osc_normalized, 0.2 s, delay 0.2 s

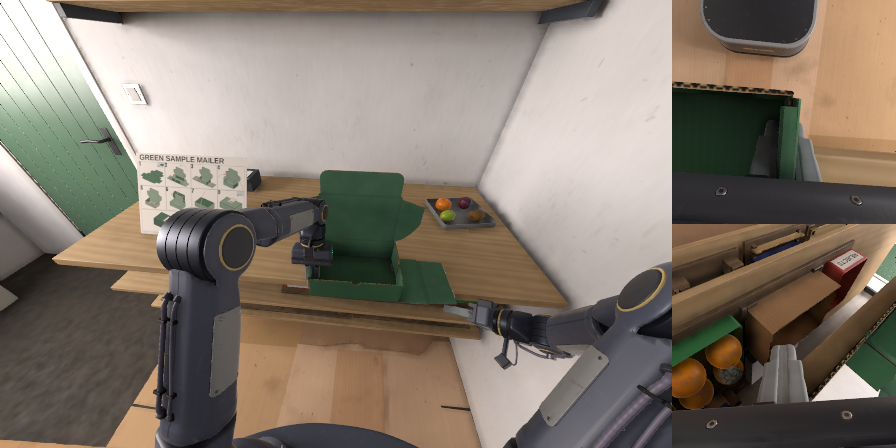R 458 -280 816, 54 65 -53, -23 72 66, 0. L 471 126 868, -29 -1 -96, -1 100 -1, 9. Base. Camera 57 20 1415, 79 7 -61, 10 -100 1

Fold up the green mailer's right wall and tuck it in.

[0.002, 0.003, 0.176, 0.010, 0.034, 0.032, 0.73, 0.000, 0.000, 0.000, 0.000, 0.000, 0.000, 1.00, 0.000, 0.000, 0.000]
